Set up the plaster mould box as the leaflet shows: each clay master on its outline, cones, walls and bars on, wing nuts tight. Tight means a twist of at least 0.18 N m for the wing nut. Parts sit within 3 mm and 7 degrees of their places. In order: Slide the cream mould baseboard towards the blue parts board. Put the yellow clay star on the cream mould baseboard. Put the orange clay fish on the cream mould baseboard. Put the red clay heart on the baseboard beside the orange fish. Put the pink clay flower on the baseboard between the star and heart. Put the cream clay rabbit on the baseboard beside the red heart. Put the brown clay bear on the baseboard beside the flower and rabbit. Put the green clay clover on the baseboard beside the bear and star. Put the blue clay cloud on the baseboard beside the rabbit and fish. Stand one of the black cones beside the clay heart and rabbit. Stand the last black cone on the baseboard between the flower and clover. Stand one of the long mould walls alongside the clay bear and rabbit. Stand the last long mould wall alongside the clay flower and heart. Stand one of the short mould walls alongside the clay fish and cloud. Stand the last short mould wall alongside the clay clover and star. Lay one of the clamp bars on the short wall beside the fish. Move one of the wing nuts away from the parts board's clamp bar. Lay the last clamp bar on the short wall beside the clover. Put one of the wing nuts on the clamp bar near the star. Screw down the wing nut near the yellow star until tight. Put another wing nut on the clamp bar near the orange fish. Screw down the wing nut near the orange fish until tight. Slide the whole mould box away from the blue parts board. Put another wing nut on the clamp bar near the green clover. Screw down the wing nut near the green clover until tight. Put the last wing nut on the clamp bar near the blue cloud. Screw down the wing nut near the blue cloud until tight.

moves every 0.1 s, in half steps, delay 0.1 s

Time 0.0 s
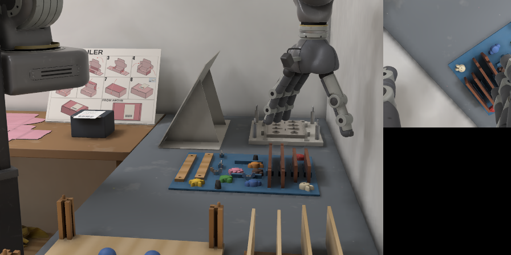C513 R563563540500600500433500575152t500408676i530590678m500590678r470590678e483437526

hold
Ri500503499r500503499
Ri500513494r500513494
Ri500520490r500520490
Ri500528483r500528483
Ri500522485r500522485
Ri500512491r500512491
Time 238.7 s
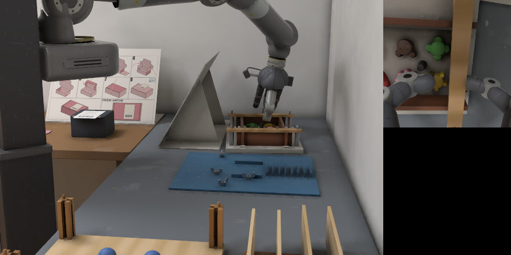C513 R561597701484599506508496600039t500471658i530622659m500533662r470622659e514488628

Rm500478491
Rm500479491
R501500487m500482491
hold
Rm500488493
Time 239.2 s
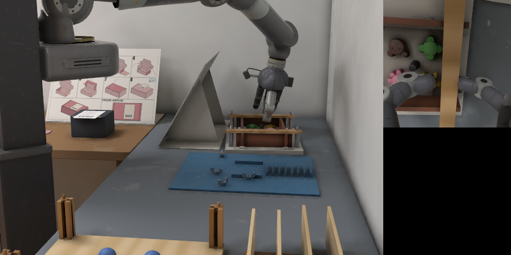C513 R561597700484599505508496600026t500471658i530622659m500521658r470622659e514488628

Rm500491495
Rm500493496
Rm500495497
Rm500496498
R502496496m500497499
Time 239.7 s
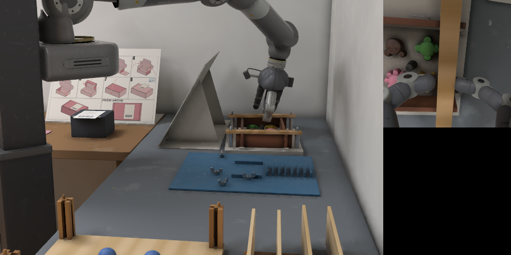C513 R561597700484599505509496600024t500471658i530622659m500519657r470622659e514488627

R500484500m500499499
R500470500m500500499
R497458486498502499500m500502500
R492454473498504499500m500505502
R491460470500504500500m500506503
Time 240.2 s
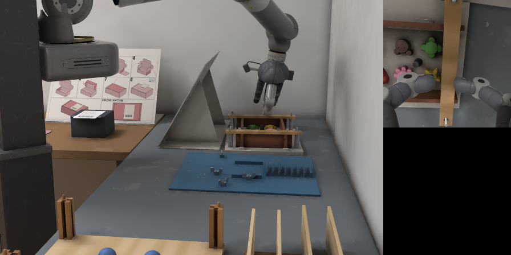C513 R561589697485599505510497599026t500471658i530622659m500521657r470622659e514480624

R491472475500504500500m500506503
R495486487
hold
hold
hold
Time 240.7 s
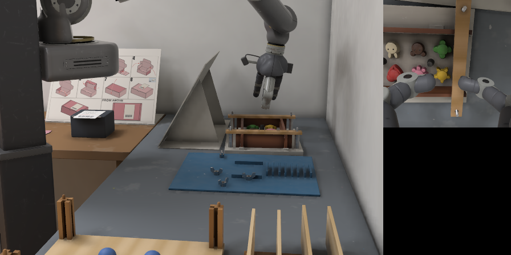C513 R559585693485599505512497599031t500471658i530622659m500526660r470622659e514475620

hold
R500500500t500493508i500499501m500507507r500499501
Rt500476518i500488509m500527518r500492507
Rt500455520i500477515m500549519r500480513
Rt500446511i500478514m500554510r500472516
Rt500462503i500479511r500478512
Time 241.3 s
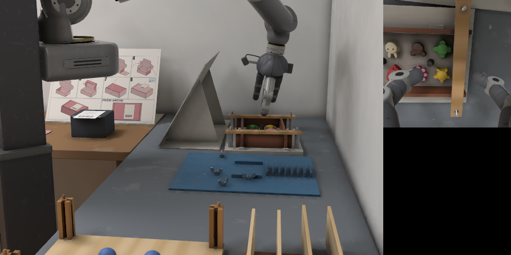C513 R560585693485599505512497599116t500432679i530603672m500572681r470604672e514475620

Rt500480498r500487506
Rt500489497m500506498
Ri500497501r500497501
R499500497t500501499i500495500m500497500r500494501
R497500488500502500500t500511500i500488500m500488500r500487501
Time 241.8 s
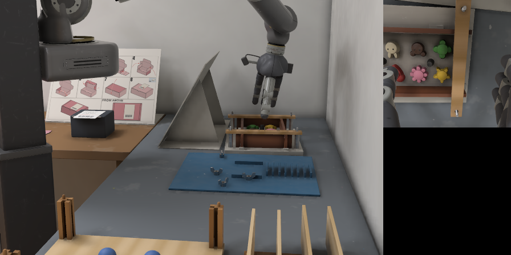C513 R559585693485599505512497599152t500409676i530589679m500589678r470590678e514475620

R492498473498504499500t500511500m500488500r500488500
R484498450498508499500t500509499i500490499m500490499r500490499
R476498429498512499500t500507499i500490499m500490499r500490499
R472498412497514497500t500506500i500489500m500489500r500489500e495450424
R468498402497516497500t500506500i500488500m500488500r500488500
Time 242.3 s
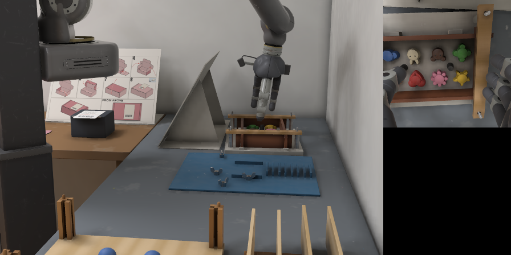C513 R554585678487599504521498598123t500424676i530571678m500570678r470571678e514465606

R468498397496516498500t500507499i500488500m500487500r500488500
R466498396496518498500t500507499i500488500m500488500r500488500
R466500396496518498500t500508499i500488500m500488500r500488500
R467500395496516498500t500509500i500488500m500488500r500488500e475456437
R466498396496516498500t500510500i500488500m500488500r500488500e472460438
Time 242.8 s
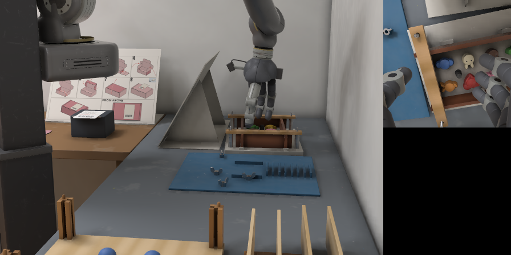C513 R545585649491600504537500593095t500434676i530553678m500552678r470553678e507450587

R466498396496518498500t500511500i500488500m500488500r500488500e468462443
R466502396496518498500t500511500i500488500m500488500r500488500e465464448
R466504396496516498500t500511500i500488500m500488500r500488500e466466453
R468508397496516498500t500511500i500489500m500495500r500489500e467470455
R467512399497518497500t500512500i500495500m500495500r500495500e469476456
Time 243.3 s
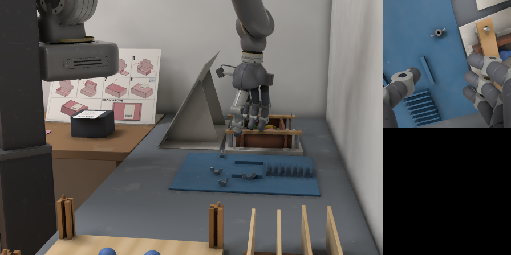C513 R536586620494600502552501586063t500449676i530536678m500536678r470535678e497440572

R467520399497518497500t500512500i500496500m500496500r500496500e471482460
R467522399496516498500t500512500e474488463
R467524399496516498500t500503500i500499500m500499500r500499500
R467524399497516497500t500502500i500497500m500497500r500498500
R467524399497516497500t500503500i500499500m500499500r500499500
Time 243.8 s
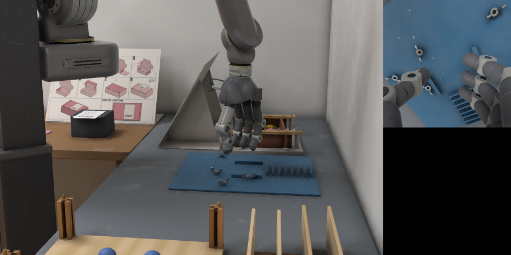C513 R527591594497600501564501577048t500460676i530532678m500532678r470532678e491437563

R467524403497516497500t500505500r500499500
R470522411499516497500t500505500r500501500
R476518424499512497500t500502500r500499500
R482512445499508497500t500503500r500501500e488504477
R490506467498506499500t500502500e493502486
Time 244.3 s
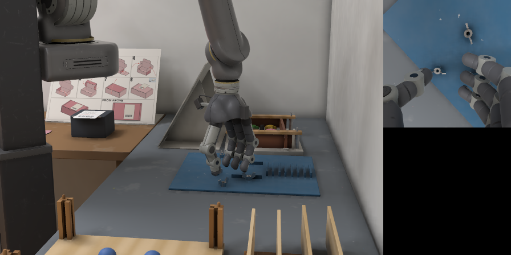C513 R519597570500600500574500568043t500464676i530531678m500531678r470531678e486436554

R495502485e498502495
hold
hold
R500500500
R500502500
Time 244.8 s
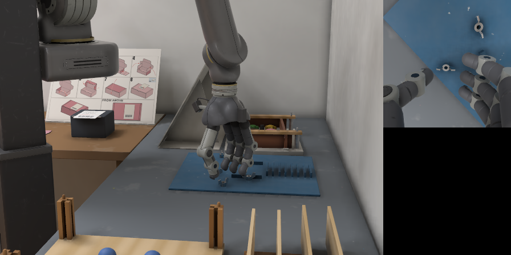C513 R519598567500600500575500566041t500466676i530531678m500531678r470532678e485437552

R498514499
R496526498
R498528499
R500524500
R500512500
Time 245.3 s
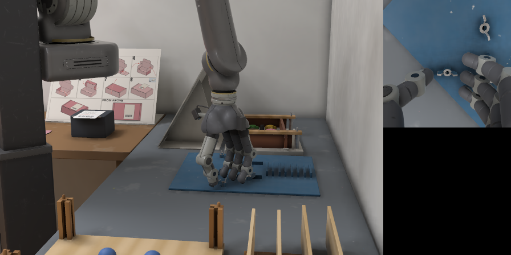C513 R518604567500600500575500566041t500466676i530531678m500531678r470532678e489441553

hold
hold
hold
Rt500505500i500496500m500496500r500496500
Rt500508500i500494500m500494500r500493500
Rt500504499i500498500m500498500r500498500
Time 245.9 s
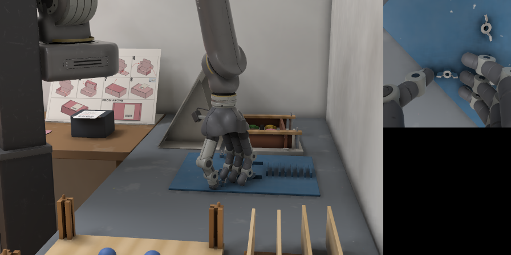C513 R518604566500600500575500566035t500469676i530528678m500528678r470529678e490441553

Rt500503500i500497500m500498500r500498500
Rt500505500i500495500m500495500r500495500
Rm500495500r500495500
Rt500499500i500495500m500500499r500495500
Rt500502499i500500499m500498499r500500499
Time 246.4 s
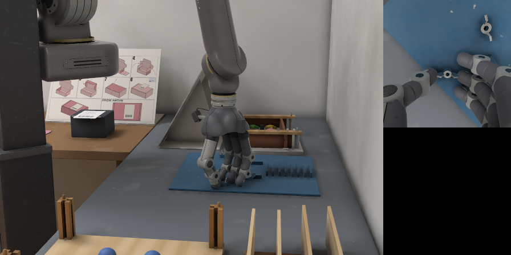C513 R518604566500600500575500566030t500473676i530522678m500527679r470523678e490441553

Rt500504499i500500499m500497499
Rr500501500
Rm500496499
hold
Rt500503499m500495499r500499500
R500498500
